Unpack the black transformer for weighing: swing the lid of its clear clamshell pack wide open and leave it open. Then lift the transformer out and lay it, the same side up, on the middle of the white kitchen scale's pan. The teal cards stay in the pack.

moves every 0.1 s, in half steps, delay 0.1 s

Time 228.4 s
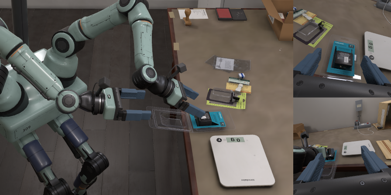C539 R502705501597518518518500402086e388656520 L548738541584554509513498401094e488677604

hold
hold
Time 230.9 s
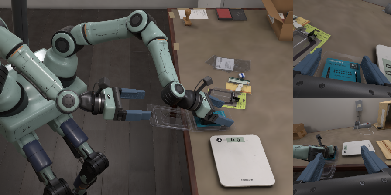C539 R501705501597518518518500402086e388656520 L574751545585550515517499402094e496693599

L496486499
hold
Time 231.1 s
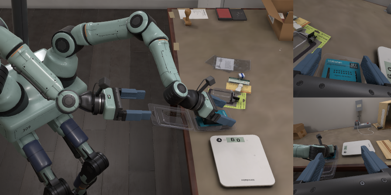C539 R502705501597518518518500402086e388656520 L575750545585550516518500402094e496693599

L498496499
hold
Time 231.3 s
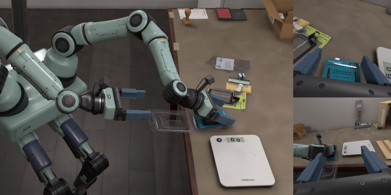C539 R502705501597518518518500402086e388656520 L575749545585550516518500402094e496693599

hold
R498514511500500500478 L500484500
R496532524 L501468498
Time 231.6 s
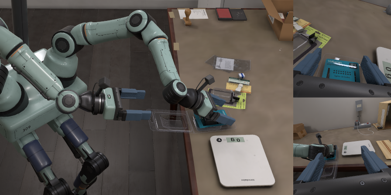C539 R502705501597518518518500402086e388656520 L574749545585550516518500402094e496693599

R493560548500502500500 L503450495500496500500
R490582563 L505444492500492500484
